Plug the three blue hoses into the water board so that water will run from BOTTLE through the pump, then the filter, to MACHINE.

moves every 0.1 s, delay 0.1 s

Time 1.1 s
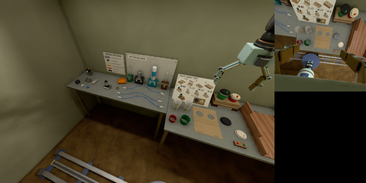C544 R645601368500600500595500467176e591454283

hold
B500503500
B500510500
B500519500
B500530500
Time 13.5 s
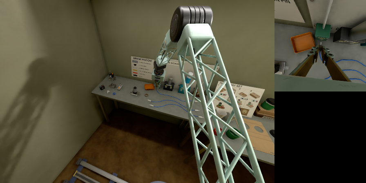C544 R556688469510596527594500466013e550521366

R503500510500500501500
R503499509
R503499508
R503500509
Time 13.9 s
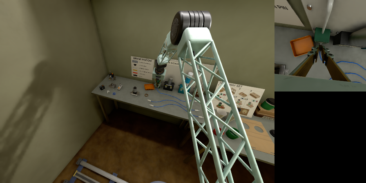C544 R558688473508596525594501466013e551524367

R503500510502500499500
R503500511503500499500
R503500512
R503499512
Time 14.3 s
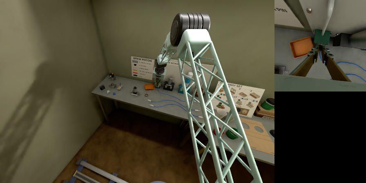C544 R559689475509596525594500466013e552526369

R503499510
hold
hold
R500499503
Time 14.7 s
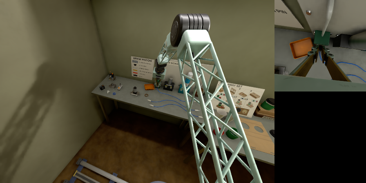C544 R559689476509596525594500466013e552526369

R499499499502500500500
R499499498501500500500
hold
hold
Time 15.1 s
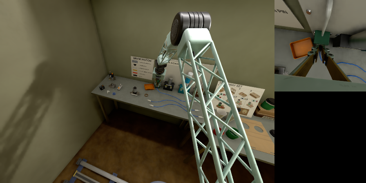C544 R558688475508596527594501467013e551525368

hold
R500500499499500500522
hold
hold
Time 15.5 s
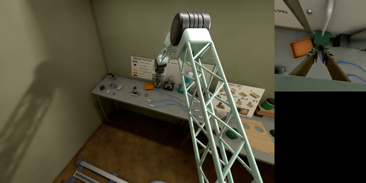C544 R559688475509596526594500466018e551525368

R499500500500500500500
hold
hold
hold
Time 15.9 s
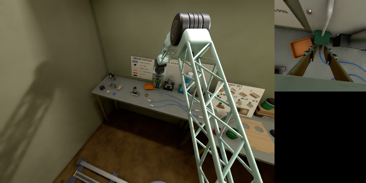C544 R558688475509596526594500466035e552525368

hold
R499490496
R498481491500501500500
R501478485500506500500
R508485481500512500500
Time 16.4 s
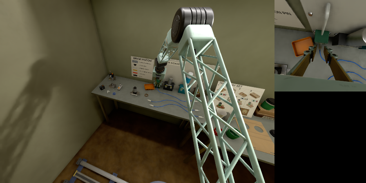C544 R558683473509596526594501465035e551521366

R519490477499516500500
R529490475499518500500
R536494476499519500500
R539497478499519500500
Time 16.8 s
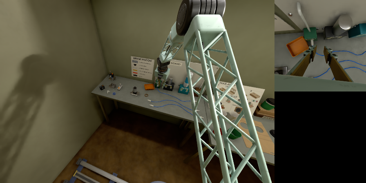C544 R567679463515596524583501444035e553513361

R540499479499519499500
R540500481499519499500
R540500481498519499500
R540500482498519499500
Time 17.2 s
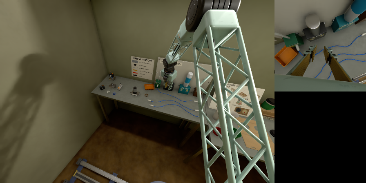C544 R584678454520596519564502423035e561510359

R540501483499519499500
R541502483499519499500
R541503483499519499500
R541503484499519499500
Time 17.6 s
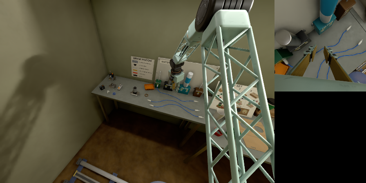C544 R601679446524596512539501408035e569509358

R541503484500518499500
R540504484500518499500
R540505483499519499500
R540506484499519499500
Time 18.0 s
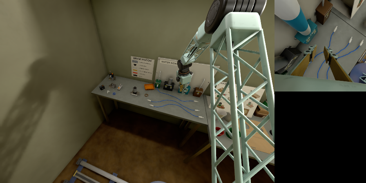C544 R619680439527596505513501401035e579511357

R541507485499518498500
R541507484500518498500
R539508485500518499500
R538510485500518499500
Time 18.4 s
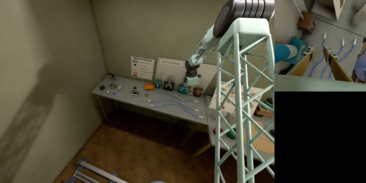C544 R636683432527596496485501401035e589515357

R532512488499516499500
R524511490499512499500
R513506494500506499500
hold
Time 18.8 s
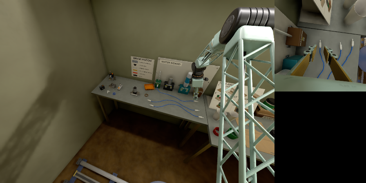C544 R649687427526596490464500407035e599521358

hold
hold
hold
hold
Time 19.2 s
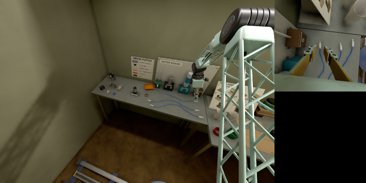C544 R649687427526596490464500407035e600521358

hold
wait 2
R503505499500496500500
R506510498500492500500
R507516498500491500500
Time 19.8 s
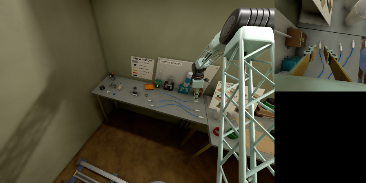C544 R650689427527596491468500405035e600521358

R505518499500491500500
R503518499500494500500
R501515499
R500511500
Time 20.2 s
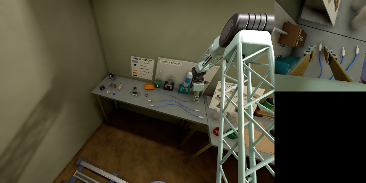C544 R651696426527596494478500402035e602525359

R500507500
hold
R500500500
hold
hold
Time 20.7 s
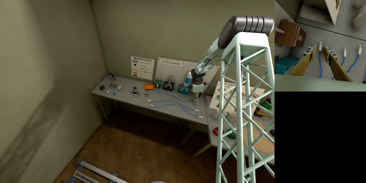C544 R651699426528596494478500402035e602527360

R500500500500500500465
hold
hold
hold
hold
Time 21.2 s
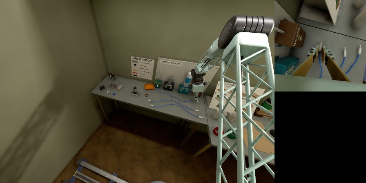C544 R651699426528596494478500402014e602527360

hold
hold
hold
R498489501500496500500
R495478502500491500500
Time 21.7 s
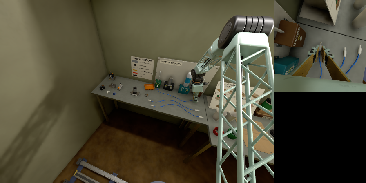C544 R651698426528596494479500402013e602527360

R488471503500487500500
R482474506500483500500
R475478507499481500500
R472481509499481500500
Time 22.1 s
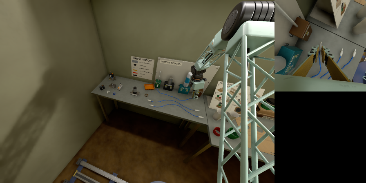C544 R646687428529596501501501400013e598517356

R470487510499482500500
R469489511500482501500
R468492511500481501500
R468494512500481501500
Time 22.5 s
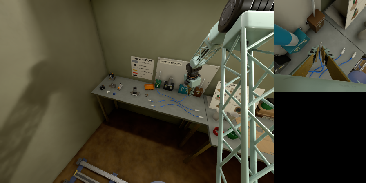C544 R633681433528596508528500404013e590510354

R467496512500481501500
R468498512500481501500
R467500513500481501500
R467501513500481501500
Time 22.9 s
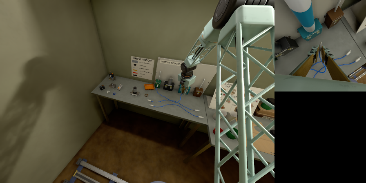C544 R618680438525596515554499416013e582507353

R468503514500481501500
R469504514501481501500
R469505515501481502500
R469507516500481502500
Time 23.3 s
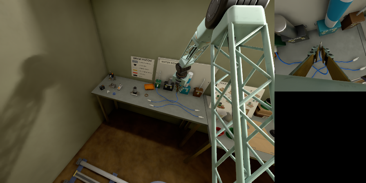C544 R605681444520596522576499435013e576507355

R472511517500481501500
R476513518501481501500
R484513518501484501500
R492512515501488501500
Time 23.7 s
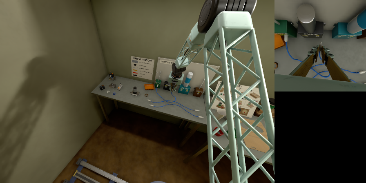C544 R594686452513596525591499458013e572511358

R497509508501493501500
hold
hold
R500500500
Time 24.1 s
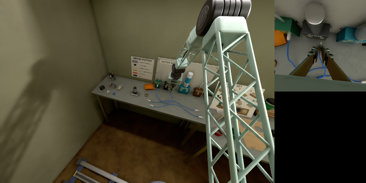C544 R592688455510596527594500466013e573514360

hold
hold
hold
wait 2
R502500505
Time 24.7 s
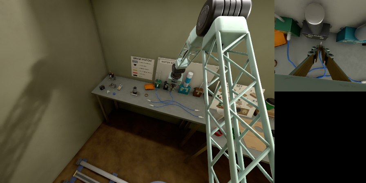C544 R592689455510596527594500466013e573514360

R504500510
R504501511500500501500
R503500510
R503500509
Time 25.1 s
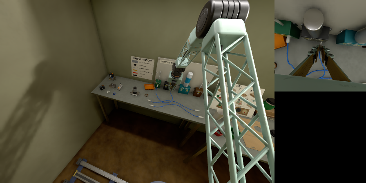C544 R593689458509596527594500466013e574516361

R503500508
R504500509502500499500
R504499511
R504499511
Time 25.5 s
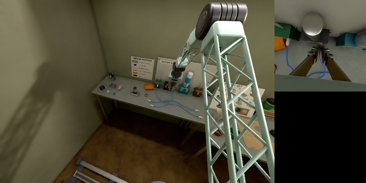C544 R594689461509596526594500466013e575518363

R504499512503500499500
R504499512
hold
R504499511
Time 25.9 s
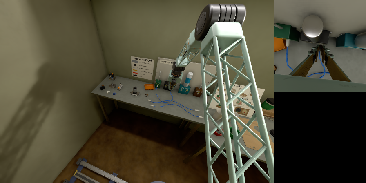C544 R595689462509596526594500466013e575519363

hold
hold
R505499512
R505499514
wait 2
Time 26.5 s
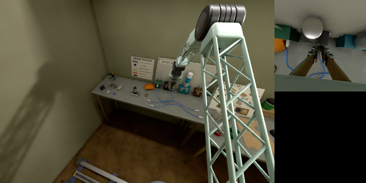C544 R595688463509596526594500466013e575519363

hold
R505501511504500499500
R505501513
R505501513504500499500
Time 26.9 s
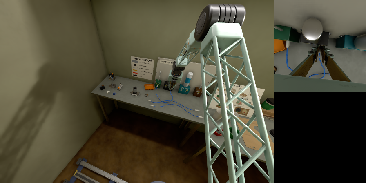C544 R595688464509596526594500466013e575520364

hold
hold
R505502513507500498500
R505503512509500497500
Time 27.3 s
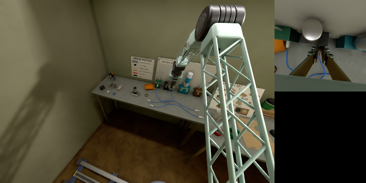C544 R595688464509596526594500467013e575520364

hold
R504503513505500499500
hold
hold
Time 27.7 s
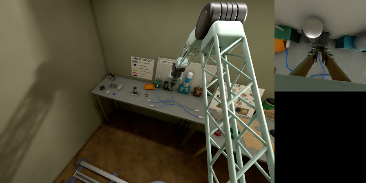C544 R595688463510595531594501467013e574518363

R507502514498501500500
R506500515493500504500
R506500514496500502500
hold
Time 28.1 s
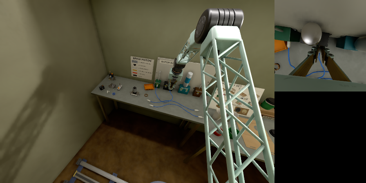C544 R594687464504599517594502467013e576522364

R507502512
hold
hold
R506502512508499497500
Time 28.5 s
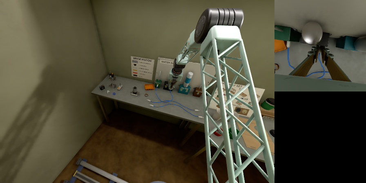C544 R595688464505598519595501467013e576522365

R507503511511496495500
R507502512507495498500
R507502512503496500500
hold
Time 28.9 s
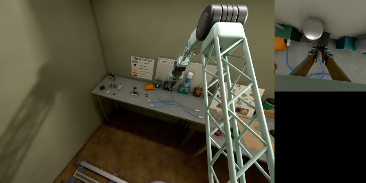C544 R595688464507596527596502471012e576519363

hold
R506502513
R506502513503500499500
R505502514504506499500
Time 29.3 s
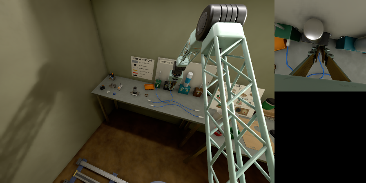C544 R595688464508596526596500471012e576519363

R504502514504510499500
R504502514504507499500
hold
hold
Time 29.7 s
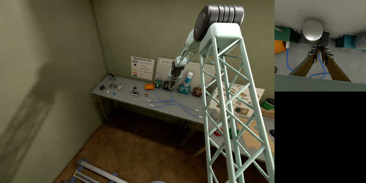C544 R595688464510596525594499465013e574520364

R502502506503504500500
R500502500502504500500
R499502498
R500502498501503501500
